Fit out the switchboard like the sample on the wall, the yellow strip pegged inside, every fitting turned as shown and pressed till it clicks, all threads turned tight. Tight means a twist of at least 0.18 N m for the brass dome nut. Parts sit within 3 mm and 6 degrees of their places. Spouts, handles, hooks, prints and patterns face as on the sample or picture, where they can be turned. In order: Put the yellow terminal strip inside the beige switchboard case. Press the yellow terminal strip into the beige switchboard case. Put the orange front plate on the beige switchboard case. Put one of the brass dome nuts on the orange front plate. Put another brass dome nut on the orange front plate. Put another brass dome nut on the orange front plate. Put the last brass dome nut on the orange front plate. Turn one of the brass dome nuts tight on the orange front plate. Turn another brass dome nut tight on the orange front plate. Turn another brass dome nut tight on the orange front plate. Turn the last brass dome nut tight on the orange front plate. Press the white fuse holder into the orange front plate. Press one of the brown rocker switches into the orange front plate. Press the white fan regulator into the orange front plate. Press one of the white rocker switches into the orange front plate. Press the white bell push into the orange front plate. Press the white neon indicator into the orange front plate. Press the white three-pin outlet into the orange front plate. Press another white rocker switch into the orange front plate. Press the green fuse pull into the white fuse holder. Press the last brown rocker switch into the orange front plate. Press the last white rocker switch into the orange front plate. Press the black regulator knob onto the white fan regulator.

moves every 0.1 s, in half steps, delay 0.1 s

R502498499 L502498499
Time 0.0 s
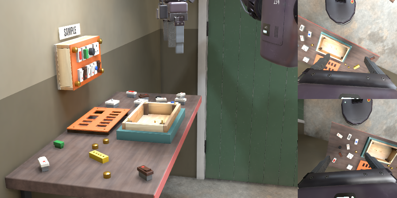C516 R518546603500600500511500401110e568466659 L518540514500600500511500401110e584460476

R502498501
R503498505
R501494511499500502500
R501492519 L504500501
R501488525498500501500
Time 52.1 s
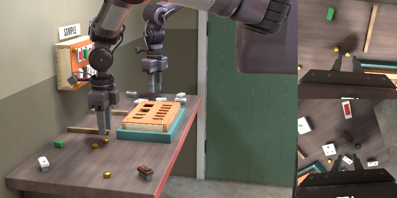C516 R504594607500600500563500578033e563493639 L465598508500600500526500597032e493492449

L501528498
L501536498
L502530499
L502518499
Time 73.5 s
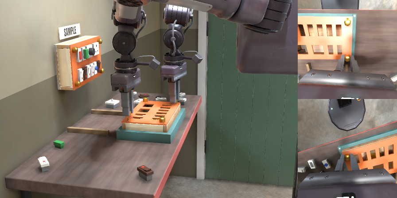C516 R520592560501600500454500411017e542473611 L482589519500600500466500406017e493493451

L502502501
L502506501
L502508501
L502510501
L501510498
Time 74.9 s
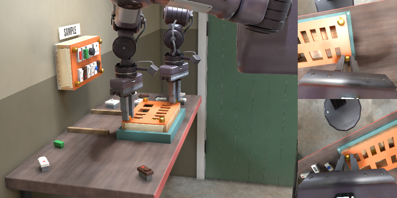C516 R520592560500600500435500424017e542474613 L482592519500600500445500417017e492494452

R502504501502614501500e494524513 L502504499500614500500
R502504501500616500500 L501504498500616500500
R502504501500616500500 L500504500500616500500e504478516
R502504501500614500500 L500504500500614500500
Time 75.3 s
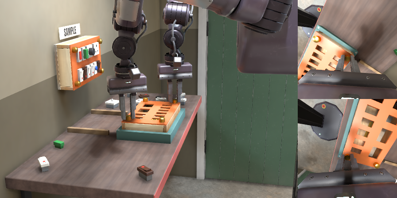C516 R520592560500600500400500498017e541479616 L482592519500600500401500486017e493489454

R501504502500614500500e498524512 L500504500499616502500e507474519
R501504502500616500500 L500504500499616502500
R501504502500616500500 L500504500500616500500e502494507
R501504502500614500500 L500504500500614500500
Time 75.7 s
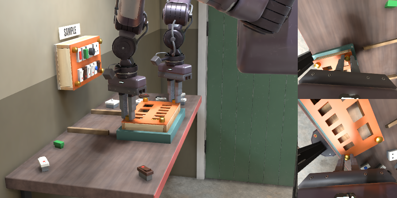C516 R520592560500600500434500575017e541484619 L482592519500600500425500567017e495483457

R501504502500616500500e496520507 L500504500500616500500e499506502
R501504502500616500500 L500504500501616502500
R501504502501616498500 L500504500502616501500e498504499
R501504502501616498500 L500504500500616500500e496510499
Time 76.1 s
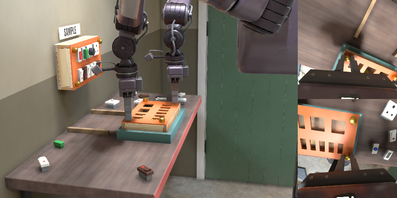C516 R520592560500600500515500599017e541488622 L482592519500600500503500600017e495482457

R501504502502614501500 L500504500500614500500
R501504502502614501500 L500504500500614500500e499504504
R501504502500614500500e499518504 L500504500500616500500e498506501
R501504502500616500500 L500504500502616501500e496510499
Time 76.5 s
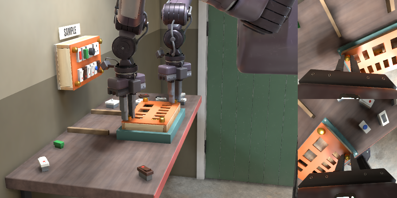C516 R520592559500600500585500553017e541493623 L482592519500600500579500562017e495483457

R501504502501616498500e499510504 L500504500502616501500
R501504502501614498500e501498498 L500504500500614500500e497506503
R503504503500616500500 L502504501499616502500
R503504503500616500500e501512504 L502504501500616500500e498506501
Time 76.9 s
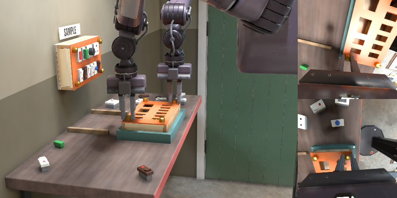C516 R520592559500600500595500469017e541494624 L482592519500600500598500479017e495483457

R503504503500614500500e499496498 L502504501500614500500
R503504503501612498500e499492498 L502504501500612500500
R503504503501598498500 L502504501500598500500
R503504503500578500500 L502504501500580500500
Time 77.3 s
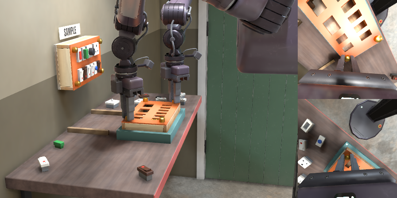C516 R520592559500600500538500408017e541494624 L482592519500600500548500412017e495481458

R503504503500546500500 L502504501500546500500
hold
hold
hold
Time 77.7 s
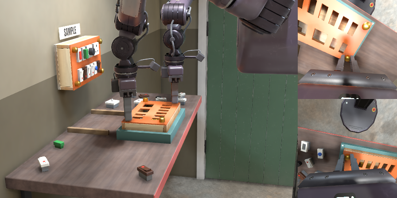C516 R520592560500600500502500400017e542496624 L482592519500600500512500401017e496478460

R503504503501500498510 L502504501500502500510
R503504503501500498508 L502504501500502500508
hold
hold
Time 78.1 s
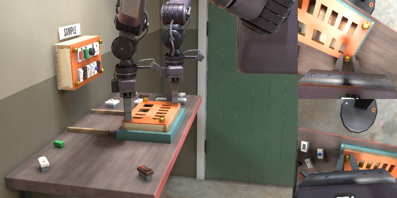C516 R520592560500600500502500400017e541496624 L482593519500600500512500401027e496478460

L502498501
hold
R502498499499482502500 L502496499500482500500
R503496497499452502500e501488498 L502496499500450500500
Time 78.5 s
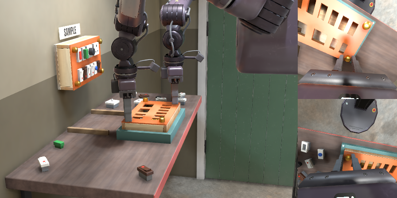C516 R520593560500600500504500400025e541496624 L482593519501600500513500401025e496478460

R502496499500422500500 L502498499502422501500
R501496498500398500500e497480489 L502498499500400500500
R501496498500388500500 L501496498500388500500
R502496501502384501500 L501496498500384500500
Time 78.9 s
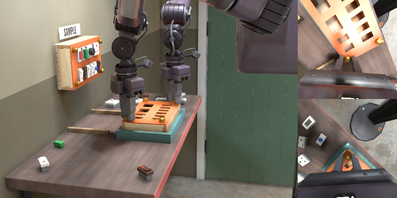C516 R520592560500600500563500422025e542493623 L482592519501600500570500429025e495482457

R502498499500384500500e497480489 L502498499500384500500
R502498499500384500500 L502498499500382500500
R502498501500384500500 L502500501500384500500
R502500501500384500500e499480489 L502500501500384500500
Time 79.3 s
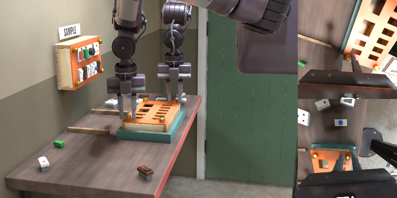C516 R520592560500600500600500500025e541488622 L482592519500600501599500510025e493489453

R500500500500384500500 L502500499498384499500e495522496
R502498499500382500500 L502498499500384500500
R502498499500382500500 L502498501499382502500
R502500499500384500500e502478488 L502500499500382500500e494508505
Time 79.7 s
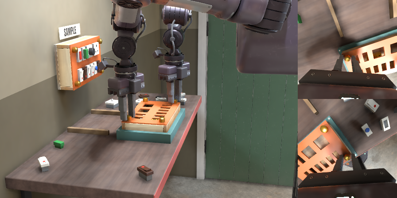C516 R520592560500600500563499578025e541484619 L482592519500600500555500584025e492494451

R502500501500384500500 L502500499500384500500e500496508
R502498501498384499500 L502498501500384500500e499500504
R502498499498384499500 L502498501500384500500e499502504
R502500499499382502500 L502500499500384500500e499504504
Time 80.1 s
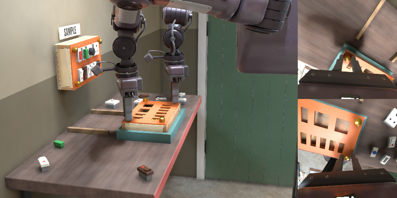C516 R520592560501600500479500598025e541479616 L482592519500600500469500595025e492495451

R502500501499384502500 L502500499500384500500e500496506
R502498501500384500500 L502498499500382500500
R502498499500384500500e498500499 L502498501500384500500e499504504
R502498499500384500500 L502500499500384500500e499500504
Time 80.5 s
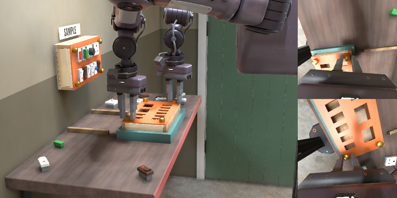C516 R520592560500600500411500545025e542474613 L482592519500600500407500536025e492496451

R502500501500382500500e498504501 L502498501500382500500e499502504
R502500501500382500500 L502498499500382500500e500496506
R502500499500384500500 L502498499500384500500
R502498499500384500500 L504498499500384500500e497518497
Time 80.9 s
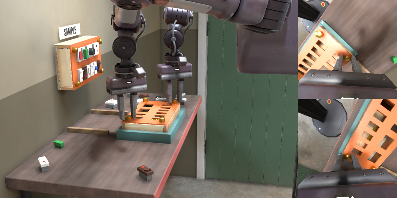C516 R520592560500600500409500458025e542474612 L482592519500600500414500449025e492495452

R502498499500394500500 L502500499500394500500
R502498501500410500500 L500500500500410500500
R502500501500438500489 L502500501500438500489
R502500501500472500500 L502498501500472500500
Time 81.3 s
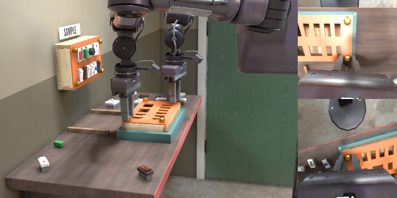C516 R520592560500600500461500408025e542469609 L482592519500600500471500404025e491499451

hold
hold
hold
hold
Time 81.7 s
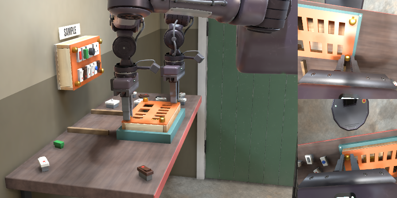C516 R520592560500600500468500405018e542469608 L482592519500600500477500403017e491500450

R502500501500518500500 L502500499500518500496e501490504
R502500501500548500496 L502500499500548500500
R502502501500578500500 L502502499500578500500
R502502501500602500500 L502502499500602500500
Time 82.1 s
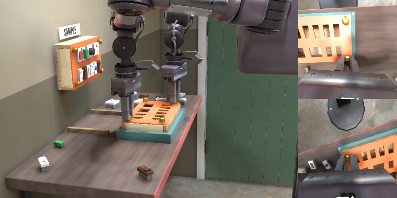C516 R520592560500600500445500416018e542470609 L482592519500600500454500411017e492498451

R502504501500614500500 L502504499500614500500e502478509
R502504501500616500500 L501504498500616500500
R502504501500616500500 L501506498500616500500
R502504501500616500500e495526515 L501506498500618500500e505478510
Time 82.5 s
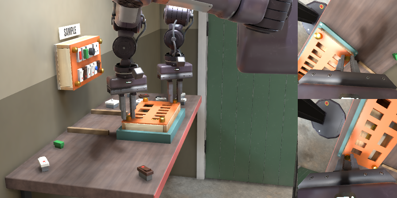C516 R520592560500600500401500486018e541475614 L482592519500600500403500476017e492494452

R502504501500618500500 L501506498500618500500
R502504501500618500500 L501506498499618502500e504476514
R502504501500616500500 L499506498499616502500
R502504501500616500500e498524512 L499504498500616500500e506474516
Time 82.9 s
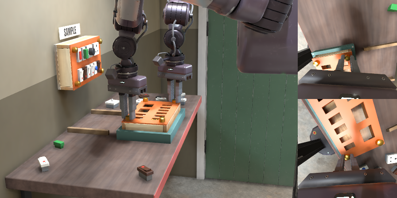C516 R520592560500600500427500569018e541481617 L482592519500600500421500561017e493489454

R502504501500618500500 L499504498500616500500
R502504501500618500500 L499504498499618502500
R502504501500618500500e499522510 L499504498499618502500e502494509
R502504501500616500500 L498504499499616502500e498508501
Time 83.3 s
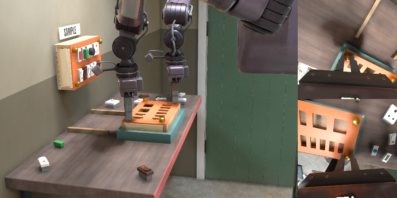C516 R520592560500600500508500600018e541486620 L482592519500600500498500600017e495483457

R501504502500616500500 L498504499500616500500
R501504502500618500500 L498504499500618500500e499502504
R501504502500618500500 L498504499501618502500
R501504502500618500500e500520508 L498504499502616501500e496508499
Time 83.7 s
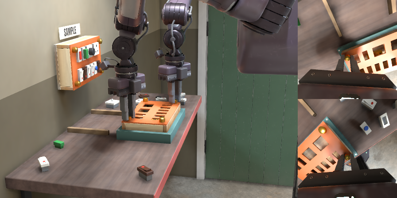C516 R520592560500600500583500556018e541490622 L482592519500600500576500565017e495483457

R501504502500618500500 L499504502500616500500
R501504502500616500500 L499504502500618500500e497506503
R501504502500616500500e499512502 L499504502500618500500e498508501
R501504502500618500500e499494496 L500504500500616500500e498508499
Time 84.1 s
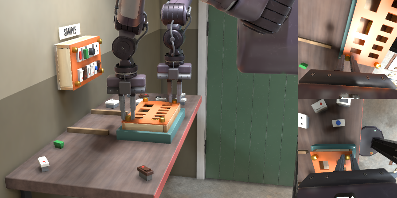C516 R520592560500600500596500471018e541495624 L482592519500600500598500481017e495483457

R501504502500616500500 L502504501502616501500
R501504502500616500500e499510502 L502504501502618501500
R501504502500608500500 L502504501499608502500
R501504502500592500500 L502504501499592502500
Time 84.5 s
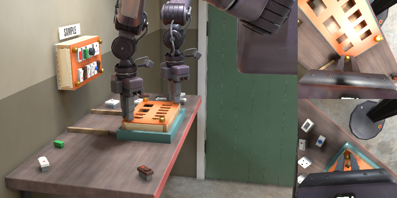C516 R520592560500600500539500408018e542495624 L482592519500600500548500412017e496481458

R501504502500562500500 L502504501500564500500
R502504501500528500500 L502504501500528500500
hold
hold
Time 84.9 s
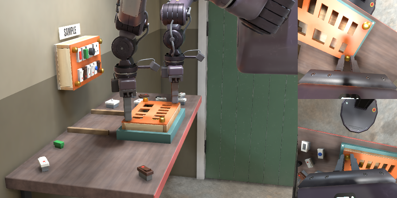C516 R520592560500600500502500400018e542497625 L482592519500600500512500401017e497477460

R502504501500500500510 L502504499500500500510
R502504501500500500508 L502504499500500500508
hold
hold
hold
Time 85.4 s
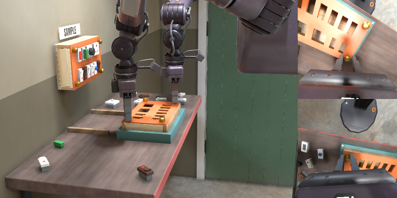C516 R520592560500600500501500400019e542498625 L482593519500600500512500401026e497478460

hold
R504498499500494500500 L504496501500494500500
R504496499500466500500 L504496499500468500500
R502496499500436500500e499486496 L502498499500436500500
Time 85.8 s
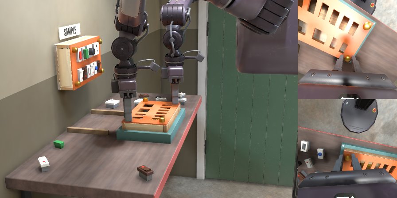C516 R520593560500600500507500400026e542498625 L482593519500600500517500401025e497478460

R501498498500410500500 L501498498500410500500
R501498498500392500500 L501496498500392500500
R502496501500386500500e500476494 L502496501500386500500
R502496499500384500500 L502498501500384500500
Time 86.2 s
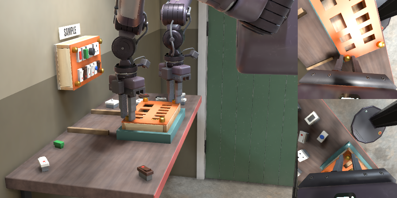C516 R520592560500600500571500429026e542495624 L482592519500600500578500437025e495482457

R502498499500382500500 L502498499500384500500e493524489
R502498499500384500500 L502498499500384500500
R502498501500384500500e500482494 L502498501500384500500
R502500501500384500500 L502500499500384500500
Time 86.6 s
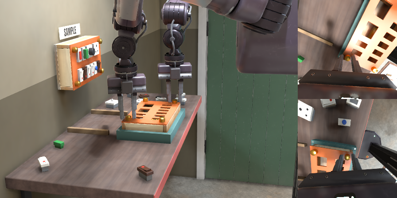C516 R520592560500600500599500511026e541490622 L482592519500600500598500521025e493488454

R501500498499384502500e499478489 L502500499500384500500
R501498498500384500500 L502500499500384500500
R502498501500384500500 L502498499500384500500e496520499
R502500501500384500500 L501498498500382500500e498514501
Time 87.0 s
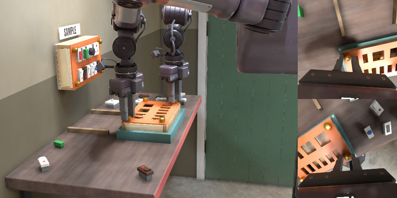C516 R520592560500600500554500584026e541485620 L482592519500600500545500589025e492494451

R502500499500384500500 L502500501500384500500e499504504
R502498499500384500500 L502500501498384499500e498504506
R502498499498382499500 L502498501500384500500e500496508
R502498501500384500500 L502498499500384500500
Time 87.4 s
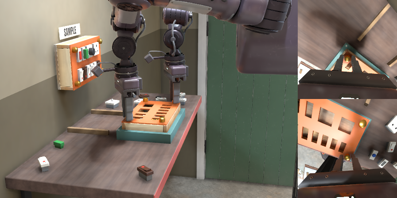C516 R520592560500600500468500595026e541481617 L482592519500600500459500591025e492496451

R502498501500384500500e501476484 L502498499500384500500e498498506
R502500499500382500500 L502500499500382500500e500496508
R502500499500384500500 L504498501500384500500e499502504
R502500501500384500500e501498498 L502500499500384500500e499500504
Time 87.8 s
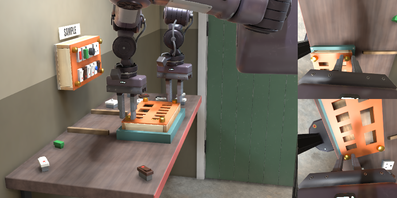C516 R520592560500600500406500535026e541475613 L482592519500600500403500525025e492495451

R502498501498384499500 L502500499500384500500
R502498501498384499500e501496498 L502498501500384500500e499500504
R502498501500382500500e498504501 L502498501500382500500e499498504
R502500499500386500500 L502498501500386500500
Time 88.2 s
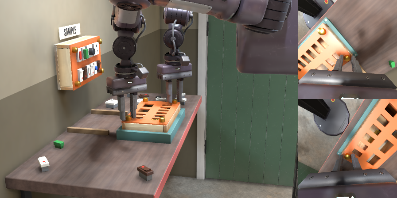C516 R520592560500600500414500449026e542474613 L482592519500600500420500441025e492495451

R502500499500402500500 L502500499500400500500
R501498498500422500489 L502500499500422500489e498512499
R502498499500454500500 L502498499500456500500
L502498501500486500500
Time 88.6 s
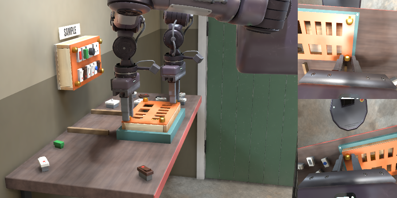C516 R520592560500600500465500406026e542472611 L482592519500600500475500403025e492498451

R504500501 L502498501500498500500
hold
hold
R501500502500506500500 L502500501500506500496
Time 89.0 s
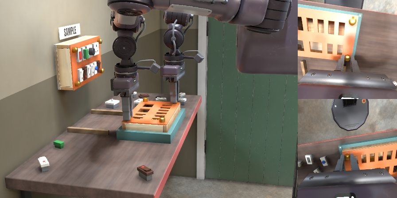C516 R520592560500600500467500405018e542472611 L482592519500600500477500403017e492498451

R501500502500532500496 L502500501500532500500
R501502502502564501500 L502502501500564500500
R501502502502592501500 L502502499500590500500
R502504501500610500500e496524513 L502504499500608500500e502480509
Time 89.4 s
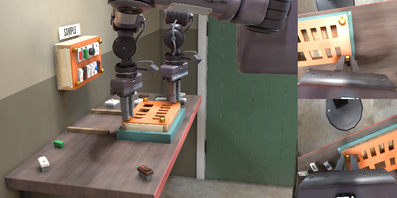C516 R520592560500600500438500421017e542473612 L482592519500600500446500416017e492497451

R502506501500616500500 L502504499500616500500
R502506501500616500500 L502506499500618500500e503478511
R502506501500618500500 L501506498500618500500
R502506501500618500500 L501506498500616500500e504478514
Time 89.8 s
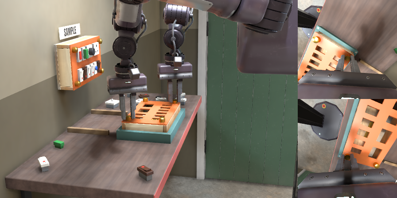C516 R520592560500600500400500497017e541478616 L482592519500600500401500488017e492492453

R502506501500618500500 L501506498500616500500
R501506502500618500500e497524510 L501506498499616502500
R501506502500620500500 L501506498499618502500
R501506502500618500500 L498506499499618502500e506472521
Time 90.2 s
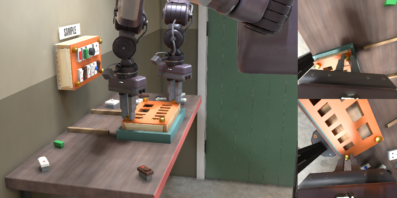C516 R520592560500600500435500576017e541483619 L482592519500600500428500569017e494487455

R501506502500618500500 L498504499500616500500e504486514
R501506502500618500500 L498504499500616500500
R501506502501618498500e498522508 L498504499499618502500e498506501
R501506502501618498500 L498504499499618502500
